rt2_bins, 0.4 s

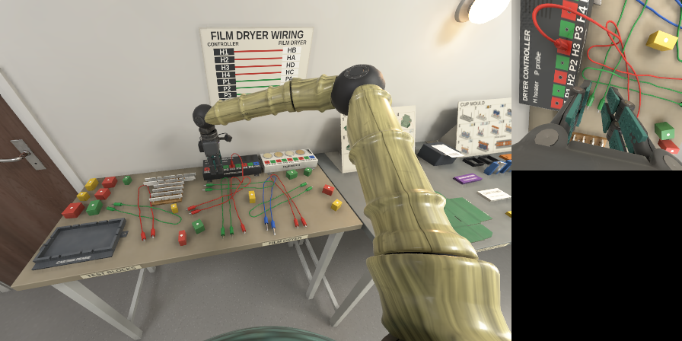R 822 -58 105, -1 -5 -100, -99 16 0, 29. Base. Head -17 38. Camera 133 -26 611, 75 -23 -61, -29 -96 0

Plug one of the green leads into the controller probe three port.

0 135 133 107 142 125 116 189 128 128 128 128 128
